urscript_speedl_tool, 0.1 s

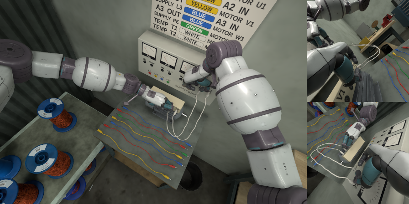R 259 557 427, 48 88 3, -79 42 45, 7, tips 24 38 133, 26 78 135, 9 54 92. L 132 718 403, 61 79 -6, -71 57 41, 7, tips 24 -38 133, 26 -78 135, 9 -54 92. Base. Camera 879, 7 85 53, 100 -8 0

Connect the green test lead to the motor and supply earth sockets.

speedl(in_tool([-0.054, -0.031, -0.156, 0.00, 0.00, 0.00]), a=5) # right
rq_move(240) # right
set_thumb([0.000, 0.000, 0.000]) # right
set_index([0.000, 0.000, 0.000]) # right
set_middle([0.000, 0.000, 0.000]) # right
speedl(in_tool([-0.053, 0.031, -0.159, 0.00, 0.00, 0.00]), a=5) # left
rq_move(239) # left
set_thumb([0.000, 0.000, 0.000]) # left
set_index([0.000, 0.000, 0.000]) # left
set_middle([0.000, 0.000, 0.000]) # left
set_base([0.000, 0.000, 0.00])
